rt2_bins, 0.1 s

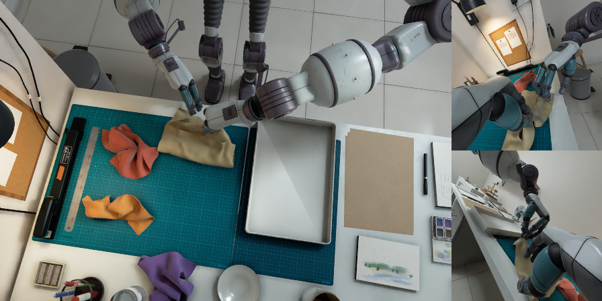R 483 -86 62, 33 28 -90, 73 53 43, 50, tips 21 23 153, 30 93 155, 5 93 155. L 560 10 99, -10 -15 -98, -39 92 -11, 0, tips 20 -49 154, 30 -60 154, 6 -62 155. Base. Camera 924 79 1038, -29 -3 -96, -14 99 1

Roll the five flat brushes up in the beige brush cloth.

0 128 125 129 124 132 139 147 128 128 128 128 128 128 128 128 128 126 128 127 125 125 128 255 128 128 128 128 128 128 128 128 128 128 128 128
